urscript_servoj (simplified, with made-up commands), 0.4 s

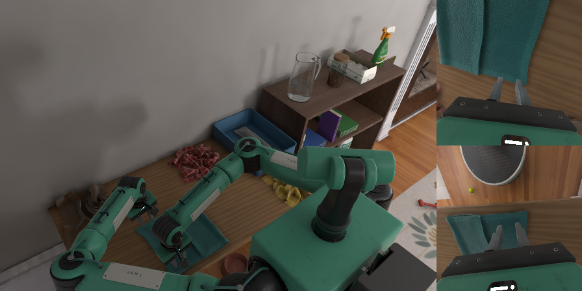R joints 85 -15 -102 84 87 -88 98, 412 200 55, 1 -16 -99, -4 99 -16, 28. L joints 85 42 -98 93 91 -70 -129, 625 203 57, 1 -17 -99, -3 99 -17, 28. Torso joints 654. Base. Camera -157 535 1158, 57 -49 -66, -62 -78 4
right: servoj([1.4820, -0.2593, -1.7819, 1.4712, 1.5218, -1.5375, 1.7019])
right: rq_move(191)
left: servoj([1.4787, 0.7408, -1.7186, 1.6217, 1.5907, -1.2278, -2.2443])
left: rq_move(189)
set_torso([0.654])
set_base([0.000, 0.000, 0.0000])

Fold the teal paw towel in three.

right: servoj([1.4460, -0.2658, -1.7507, 1.4569, 1.4675, -1.4425, 1.6995])
left: servoj([1.5039, 0.7496, -1.7591, 1.6283, 1.5194, -1.3054, -2.2239])
